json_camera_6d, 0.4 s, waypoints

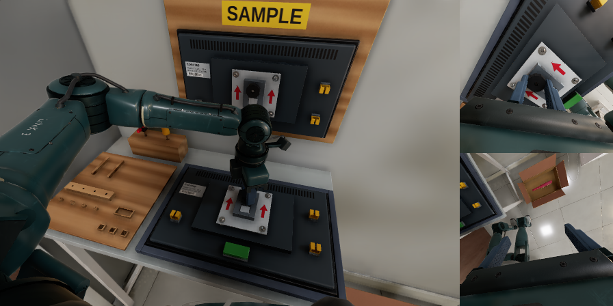R 409 141 170, 0 76 66, 91 27 -31, 110. L 46 102 554, 0 75 66, 22 64 -74, 34. Base. Head 24 41. Camera 535, 0 -75 -66
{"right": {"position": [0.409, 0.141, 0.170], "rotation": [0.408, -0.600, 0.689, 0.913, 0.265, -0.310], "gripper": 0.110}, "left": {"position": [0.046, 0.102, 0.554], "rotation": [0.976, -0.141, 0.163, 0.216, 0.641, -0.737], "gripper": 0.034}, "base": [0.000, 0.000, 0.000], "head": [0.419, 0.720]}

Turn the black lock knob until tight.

{"right": {"position": [0.409, 0.141, 0.170], "rotation": [0.408, -0.600, 0.688, 0.913, 0.265, -0.310], "gripper": 0.110}, "left": {"position": [0.047, 0.101, 0.553], "rotation": [0.976, -0.140, 0.165, 0.216, 0.634, -0.742], "gripper": 0.049}, "base": [0.000, 0.000, 0.000], "head": [0.419, 0.720]}
